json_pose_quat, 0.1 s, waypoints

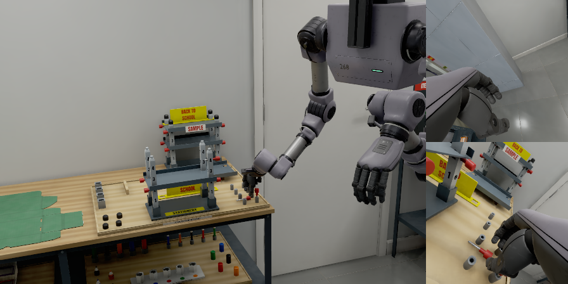R 124 -488 899, -1 -15 -99, -42 -90 14, 27, tips 15 26 124, 22 67 125, 5 68 125, -11 40 67, -27 37 59. L 480 310 1250, 0 0 -100, -100 0 0, 38, tips 15 -21 124, 23 -73 125, 5 -73 125, -13 -74 122, -34 -74 109. Base. Camera 1428 912 1738, -59 -74 -31, -77 63 -4
{"right": {"position": [0.124, -0.488, 0.899], "rotation": [0.074, 0.973, -0.217, 0.010], "gripper": 0.027, "thumb": [0.015, 0.026, 0.124], "index": [0.022, 0.067, 0.125], "middle": [0.005, 0.068, 0.125], "ring": [-0.011, 0.040, 0.067], "little": [-0.027, 0.037, 0.059]}, "left": {"position": [0.480, 0.310, 1.250], "rotation": [0.002, -0.707, 0.707, 0.001], "gripper": 0.038, "thumb": [0.015, -0.021, 0.124], "index": [0.023, -0.073, 0.125], "middle": [0.005, -0.073, 0.125], "ring": [-0.013, -0.074, 0.122], "little": [-0.034, -0.074, 0.109]}, "base": [0.000, 0.000, 0.000]}

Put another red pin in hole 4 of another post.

{"right": {"position": [0.124, -0.491, 0.892], "thumb": [0.015, 0.025, 0.125], "index": [0.023, 0.067, 0.125], "ring": [-0.011, 0.040, 0.066]}, "left": {"rotation": [0.000, -0.707, 0.707, 0.000], "thumb": [0.015, -0.020, 0.124], "ring": [-0.014, -0.074, 0.122]}}
